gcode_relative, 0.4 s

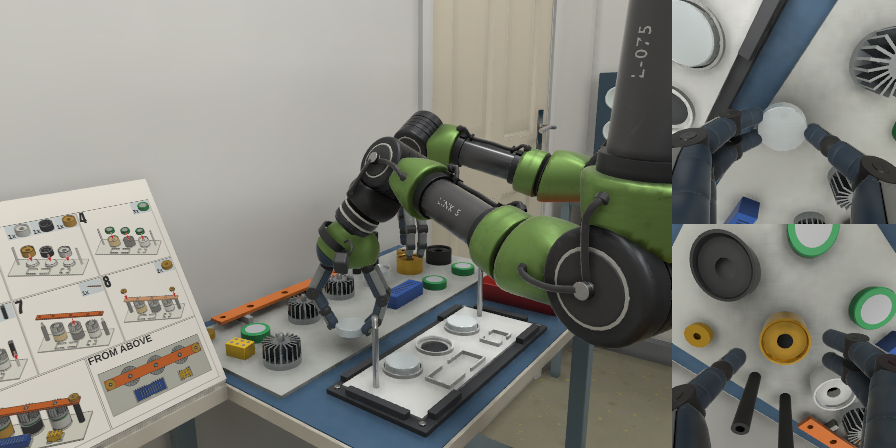R 612 -211 58, 0 1 -100, -74 67 0, 70, tips 0 -44 146, 12 43 147, -12 43 146. L 493 125 39, 0 0 -100, 89 47 0, 37, tips 0 27 144, 12 -27 146, -12 -27 146. Base. Camera 2 701 375, 64 -73 -24, -75 -66 -4

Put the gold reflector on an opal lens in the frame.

T1 G91 G1 X0.0 Y0.0 Z0.0 A0.0 B0.0 C0.0 S69.8
T2 G91 G1 X-68.4 Y-36.7 Z5.8 A0.4 B0.2 C-10.1 S21.7
